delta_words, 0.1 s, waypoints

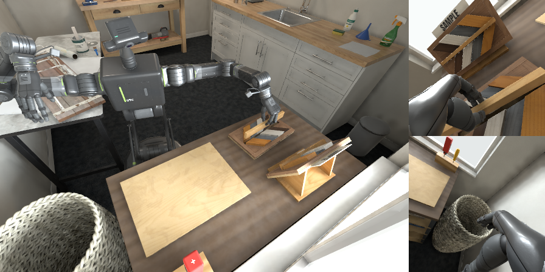R -577 479 572, 0 100 0, 26 0 -97, 96, tips 15 -12 123, 21 106 124, 4 106 125, -13 107 122, -28 104 102. L 348 692 755, 3 100 2, -61 1 79, 10, tips 15 -31 124, 24 -56 126, 6 -57 124, -10 -43 56, -22 -42 51. Base. Camera 794, 2 73 68, 100 -3 0

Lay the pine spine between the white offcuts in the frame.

R right 0 tipaway 0 L right 1 down 9 away 1 tipaway 0 close 10t502483495i498511496m500506497r500500500l501501501 B501500500
